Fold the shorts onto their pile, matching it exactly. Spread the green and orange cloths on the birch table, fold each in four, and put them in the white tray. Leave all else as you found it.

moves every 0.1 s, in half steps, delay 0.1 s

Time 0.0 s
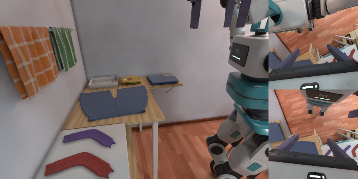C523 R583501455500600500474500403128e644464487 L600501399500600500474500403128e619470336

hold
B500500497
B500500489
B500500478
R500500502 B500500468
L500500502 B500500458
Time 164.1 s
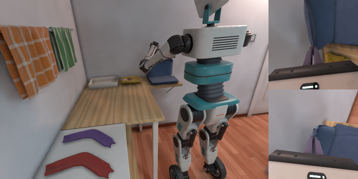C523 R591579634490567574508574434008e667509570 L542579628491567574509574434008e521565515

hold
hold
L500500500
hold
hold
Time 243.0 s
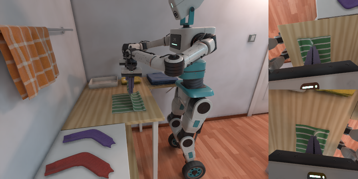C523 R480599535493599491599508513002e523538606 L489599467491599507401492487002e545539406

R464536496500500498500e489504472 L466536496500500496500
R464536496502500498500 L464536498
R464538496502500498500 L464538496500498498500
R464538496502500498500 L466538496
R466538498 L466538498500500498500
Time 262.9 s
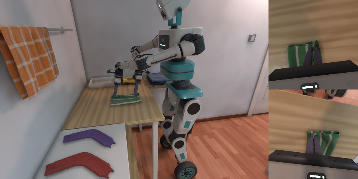C523 R497629524479597486511488401004e503549607 L452629519473596494489503599009e514547464

hold
R498500506506500502515 L498498506504500500510
R499500512514500503528 L498498510508500500524
R499498514516500501500 L499498512510500502500
R499496516514500501540 L499496514510500502538
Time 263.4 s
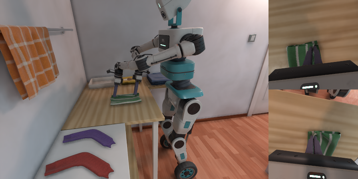C523 R497629526478597491512493401004e502549605 L452628520473596497489500599009e513547463

R497496516514500501526 L499496514508500502500
R499494514514500501510 L499496516508500502508
R499492514512500501500 L499494514508500500500
R499490512510500502500 L499490512508500500500
R499484512510500500500 L499484512508500502500
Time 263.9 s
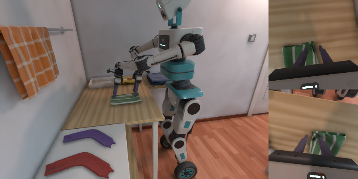C523 R496627530477597504512506401052e499548600 L451627524472596505489491599052e513548460

R499478512508500500500 L499478512508500502500
R499474512506500502500 L499474512508500502500e493486486
R499470512506500502500 L499468512508500500500
R498462510506500500500e490472496 L500460510508500500500
R498458506504500500500e492474494 L500458506506500500500
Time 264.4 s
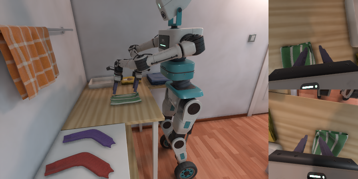C523 R496621533476596511512514402052e498545599 L451620527471595512489484598052e512545457

R500474502e496486496 L500474502
hold
R500500500 L500500500
hold
R500500500502500500500 L500498496500500502500
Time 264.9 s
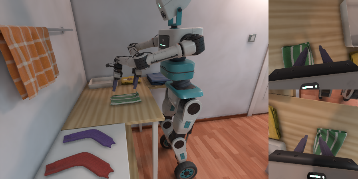C523 R496615534476596512512515402052e497541599 L451615528471594515489481598052e511543455

R502498498502494500500 L497490484504496506500
R504498496502488498500 L497480468510492510500
R504498494504484496500 L496474460515490511500
R504496492504482496500 L496472458515490511497
R504496492504480496500 L498470456515490513500
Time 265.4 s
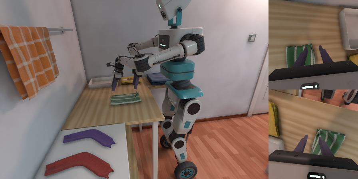C523 R496615533477596512521518404052e496540598 L450610521462590520485472595052e512543443

R504498494504480496500 L498466454517490513500
R506498494506480496500 L496464450517488513500
R506498492506478496500 L494464450517488515500
R504500490504478496500 L496464452519486517500
R504500490504476496500 L496460452519486517500
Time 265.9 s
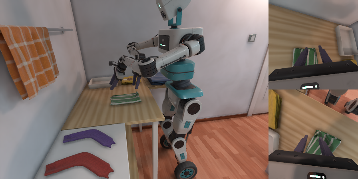C523 R498614531478597512541520411052e495539595 L449600507447580529480455587049e517544422

R506498490506476496500 L494460452519486517497
R506498490506476494500 L492460454521486517500
R505500488506474494500 L494460456521486517500
R505500488506474494500 L494456456521484519500
R505500488506474496500 L494456456521484519500
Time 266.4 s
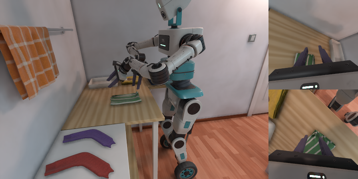C523 R499614528480597512562522425052e493538592 L448588494430563534478435573046e528547405

R503500488506474496503 L494456456521486519500
R503502488506474494500e493488484 L494456454521484521500
R505502486506474494500 L494456456521484521497
R507504484506472494500 L494456458521484519500
R505506486504472494500 L496458456521484519500
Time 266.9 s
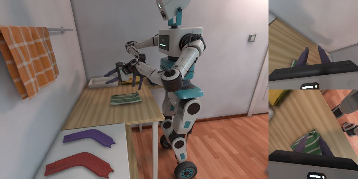C523 R501614524482598513581522445055e492535587 L447576482415541533482418555043e541553395

R505506486504474496500 L496458458521484521500
R505506484506474496500 L494458460521484519500
R503508484506474494500 L494458462521486519500
R503508486506476494500 L496460464521486519497
R503508486506476496500 L496462466521486519500
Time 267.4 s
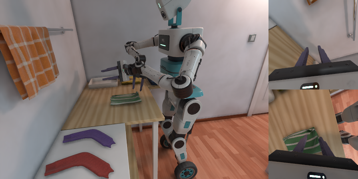C523 R502616520484598514593519469055e491535581 L445564470405519526491407535043e552559392

R503510488504476496500 L497462468519484519500
R504510490504476496500 L497464470519486517500
R502510492504478496500 L499466472519486517500
R502510492504480496500 L499468474517486517500
R502512492504480496500 L497470478517488515497
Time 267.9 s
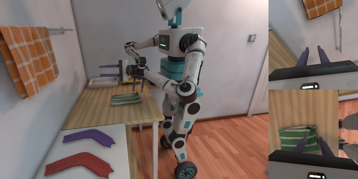C523 R503619517485598515598516491055e490536577 L445554462401499515504402517040e559568394

R502512494504480496500 L497472480515488513500
R500512496504482496500 L499472482515488513500
R500514496504484496500 L499474484515490513500
R502512496504486498500 L499480486511492512500
R500506498502492500500 L500488492506494506500
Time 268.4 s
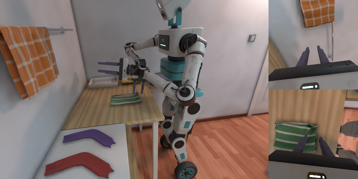C523 R503622515486598516599512509055e490537574 L445546457401485503516401504037e560575400

L500496498502498502500
L500498500
R500500500
hold
R502506500
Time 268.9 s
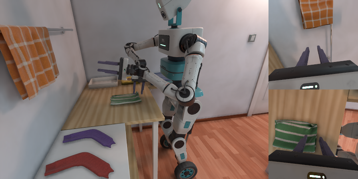C523 R503623515486598516599512511055e490537573 L445545456402483502517402503037e561577402

R502514500500500498500
R500520500e500504498
R500522500 Le496496496
R500522500500500498500
R500524500500500498497
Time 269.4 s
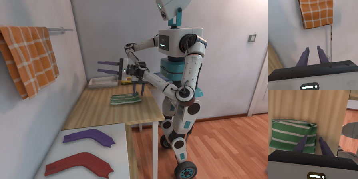C523 R503627515487598516599511511055e490538572 L444545456402483501517402503037e560576401

R500522500
R500516500500500500497
hold
hold
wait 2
R500504500500500498500
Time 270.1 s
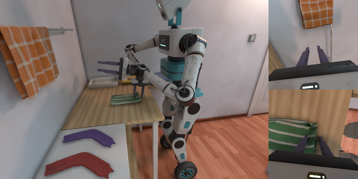C523 R503631515488598517599510511052e491541572 L445545456402483502517402503037e560576401

R500504500500500498495
R498504500
R494504498500500502489
R492504498
R488502499498500504494
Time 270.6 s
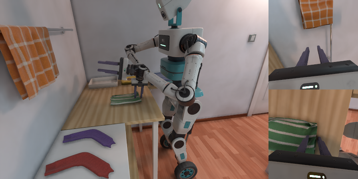C523 R503632515489598517599509512042e491541572 L445545456402483502517402503037e560576401

R486502499498500506500
R488502501500500506493
R486502501500502506500
R490502498498500506494
R490502498498500508500
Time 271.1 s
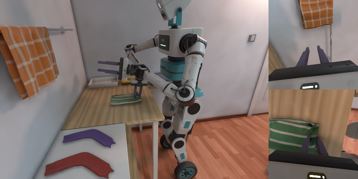C523 R501632515485598516599513511023e491541572 L445545456402483502517402503037e560576401

R490502498498500508495
R488502499500500510500
R492502500500500508495
R492502500498500510500
R492502500498500510493
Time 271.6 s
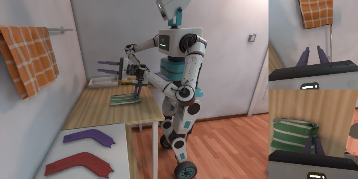C523 R499632514479597515597520512014e491541571 L445545456402483502517402503037e560576401

R492502500500502508493
R498502500500500506500
hold
R498502500500500502500
hold
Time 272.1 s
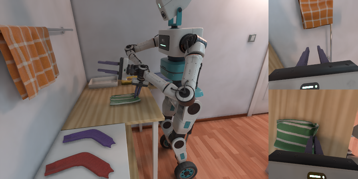C523 R498631514473595515596526511008e491541570 L445545456402483502517402503037e560576401

R498502500500500502500
hold
hold
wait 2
R494484500498500506500
R488466501499500512500
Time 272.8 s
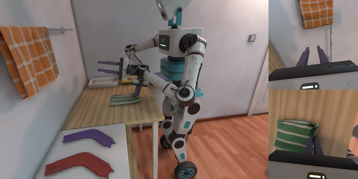C523 R498631514472595515596527511007e491541570 L445545456402483502517402503037e560576401

R486456499499500514495
R484450497499500514500
R482446497499500514500e494464494
R478444497499500514500
R472442497499500516500
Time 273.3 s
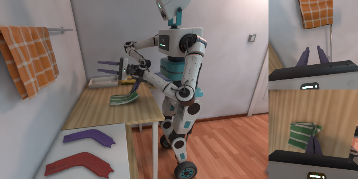C523 R493618514459590513591540511003e489534570 L444545456402483502517402503037e560576401

R470440497499500516500
R466440498499500516500
R462440498499500518500
R458440496499502518500
R456440496499502518500
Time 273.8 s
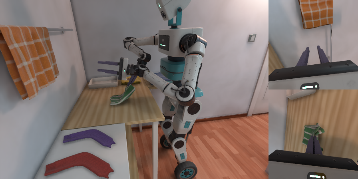C523 R484601513445583511584554510003e489525570 L445545456402483502517402503037e560576401

R454440496499500518500
R452442496499498518500
R450444498499500518500e502462508
R452444498497500518500e504462508
R454444498499500516500
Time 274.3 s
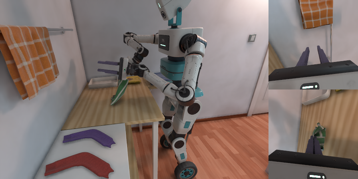C523 R471584512433573510574567509003e489515572 L444545456402483502517402503037e560576401

R456446500499500516500
R456450500499500514500
R460452500499500514500
R462456502499500514500
R464458504499500512500
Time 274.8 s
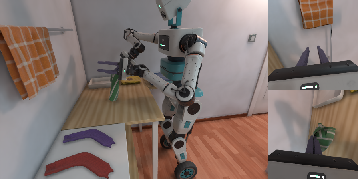C523 R459570512423563509564576508003e490508575 L445545456402483502517402503037e560576401

R468464503498500510500
R472468501498500510500
R484480501
hold
hold
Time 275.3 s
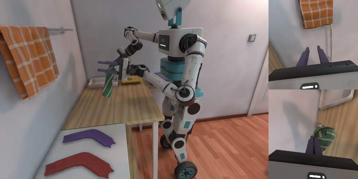C523 R452562512419558508558581507003e491504578 L445545456402483502517402503037e560576401

hold
hold
hold
hold
hold
